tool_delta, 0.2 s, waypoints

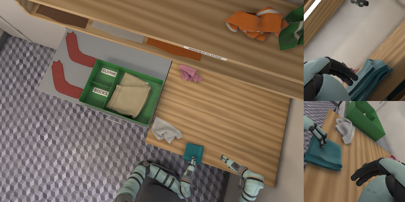R 458 1155 -151, 0 100 0, -66 0 75, 56, tips 12 4 104, 18 73 105, 3 74 105. L 273 1279 -156, 21 77 60, -26 64 -72, 53, tips 12 -6 104, 17 -71 106, 3 -72 105. Base. Camera 2073, 0 98 21, 100 0 0

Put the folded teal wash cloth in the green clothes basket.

R500501501500500500499t501500500i500501500m500500500 L500500500499500500499t500500500i500501500m500500500
